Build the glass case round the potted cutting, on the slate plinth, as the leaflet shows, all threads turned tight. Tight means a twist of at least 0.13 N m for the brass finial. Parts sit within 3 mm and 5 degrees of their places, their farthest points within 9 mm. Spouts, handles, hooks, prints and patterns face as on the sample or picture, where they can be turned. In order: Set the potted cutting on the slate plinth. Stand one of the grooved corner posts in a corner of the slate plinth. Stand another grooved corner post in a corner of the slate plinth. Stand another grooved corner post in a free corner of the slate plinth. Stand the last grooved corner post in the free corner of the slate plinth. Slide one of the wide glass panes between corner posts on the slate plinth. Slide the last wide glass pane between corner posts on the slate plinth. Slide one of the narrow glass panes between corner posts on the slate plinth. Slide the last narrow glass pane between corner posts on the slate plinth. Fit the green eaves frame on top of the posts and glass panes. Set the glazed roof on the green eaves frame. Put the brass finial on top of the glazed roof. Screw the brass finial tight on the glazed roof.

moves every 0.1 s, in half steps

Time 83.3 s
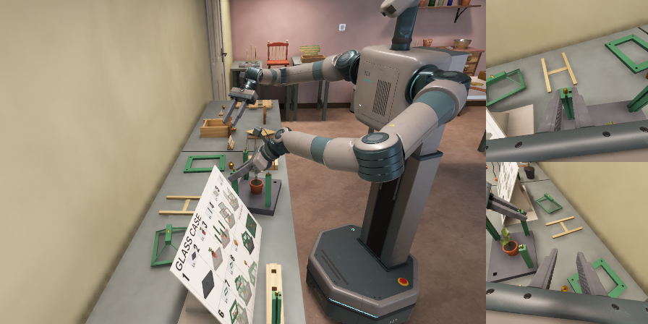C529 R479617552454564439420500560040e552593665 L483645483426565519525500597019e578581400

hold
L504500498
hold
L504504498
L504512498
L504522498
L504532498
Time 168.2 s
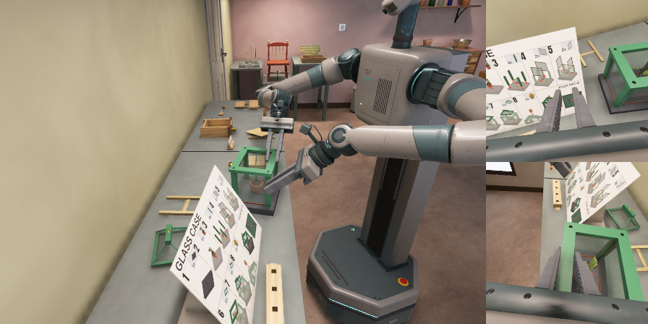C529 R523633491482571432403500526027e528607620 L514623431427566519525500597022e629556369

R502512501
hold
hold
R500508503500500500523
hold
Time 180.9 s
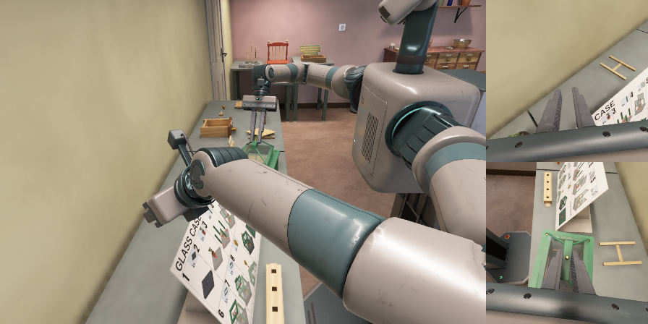C529 R507615496486581443403500524017e573574597 L450595370440564547561500579022e550547278

hold
hold
L503498500
R500504500500502500500
R498514499
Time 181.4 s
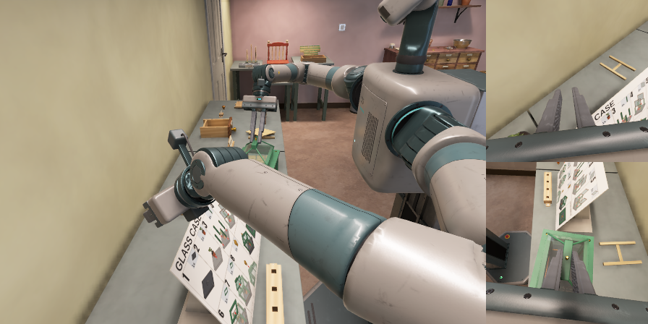C529 R507615496486581443403500525017e573574597 L450595370440564547561500579022e550547278

R498520499499502502500
R500522500499502502500
R502520501
R503520500
R503516500
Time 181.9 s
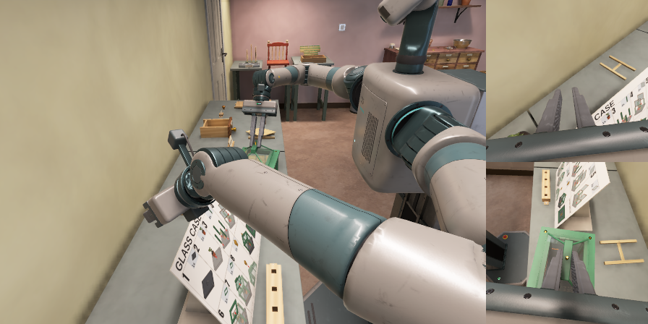C529 R507620496484581443403500526017e574575597 L450595370440564547561500579022e550547278

hold
hold
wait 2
R503504500500500500521
hold
hold
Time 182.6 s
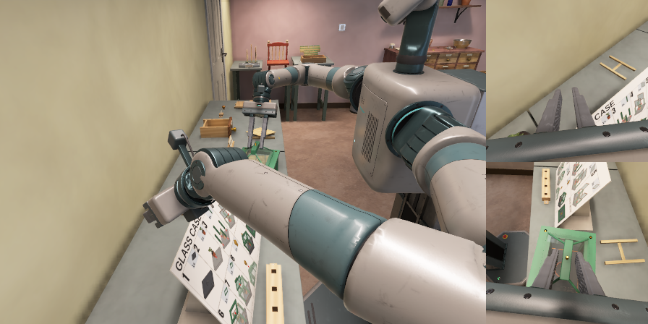C529 R507621496485581443403500526038e574576597 L450595370440564547561500579022e550547278

hold
hold
hold
R502478501
R502458501
R498432506503496500500
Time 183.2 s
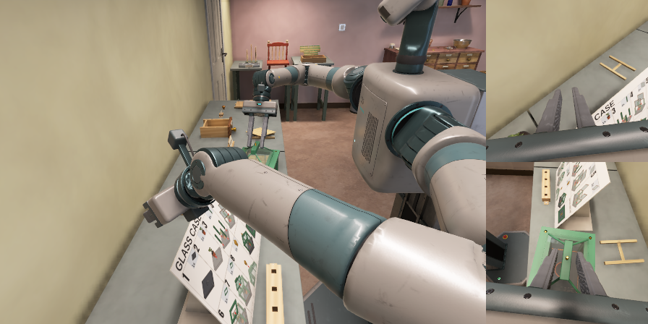C529 R507619496484581443403500526038e574575597 L450595370440564547561500579022e550547278

R495420514506492499500
R488432531511482498500
R483458549514472498514
R479490568520464497500
R476514579521460498500
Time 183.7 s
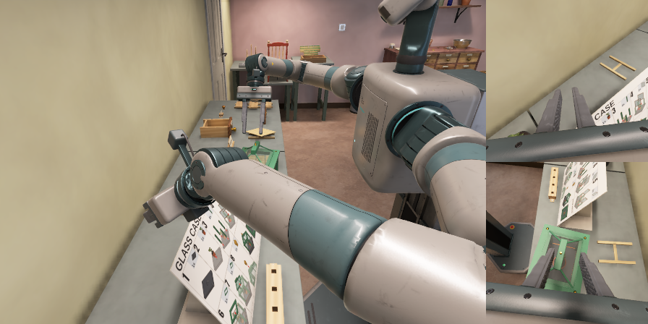C529 R504608503493585448401499513052e568573596 L450595370440564547561500579022e550547278

R477534584523458499500e468500490
R478548587524458500500e471506489
R478558590526458501500
R476564589527460504500
R475574590525460506500
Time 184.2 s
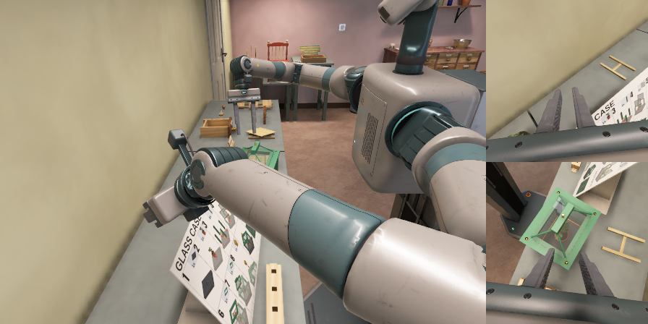C529 R499616519505592460401500486052e562574594 L450595370440564547561500579022e550547278

R473578591526460508500
R470584591526458508500
R468590590526458508500
R463596587525458510500
R462600586524458512500
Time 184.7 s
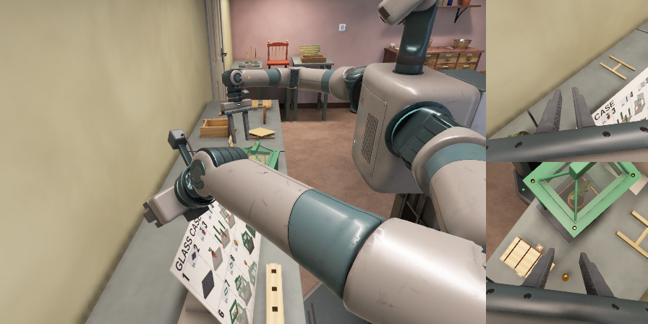C529 R492635539510598480411500455052e560579592 L450595370440564547561500579022e550547278

R458604583522458513500
R456608579521460515500
R452608571518462515500
R453604563516466516500e488528489
R459588547512472514500
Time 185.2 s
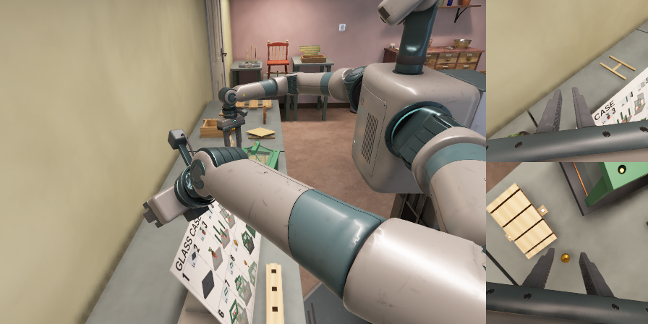C529 R483656554504600495427500432052e558585591 L450595370440564547561500579022e550547278

R470570532509480511500
R481542516
hold
hold
R500498500502500501500
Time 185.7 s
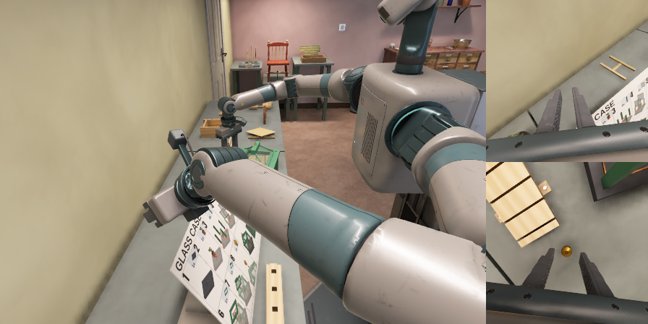C529 R478666559500600499433499426052e558587590 L450595370440564547561500579022e550547278

hold
hold
R502514501
R502530501
R502542501
